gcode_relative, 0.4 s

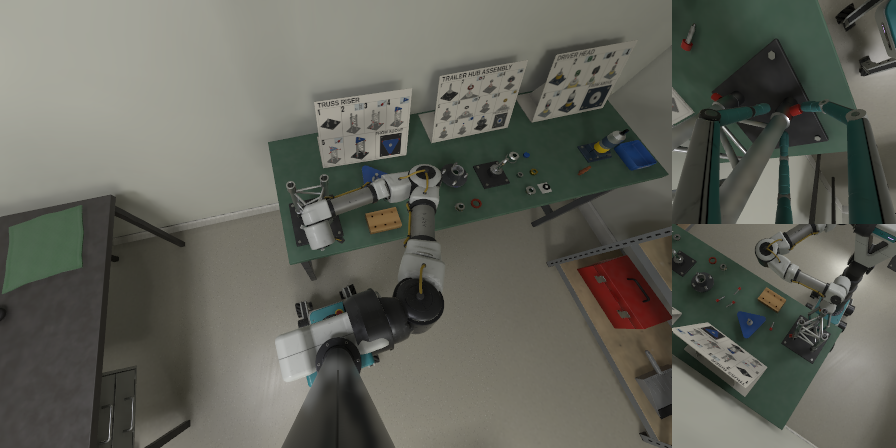R 416 -62 861, 39 -3 -92, -39 90 -19, 52, tips 0 -31 200, 31 18 200, -26 15 199. Base. Camera 54 -24 1867, 34 -11 -93, -31 -95 0

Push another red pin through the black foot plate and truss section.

G91 G1 X-34.9 Y2.4 Z-0.2 A0.0 B0.0 C0.0 S49.7
M100 (index) -2.9 -1.7 0.5
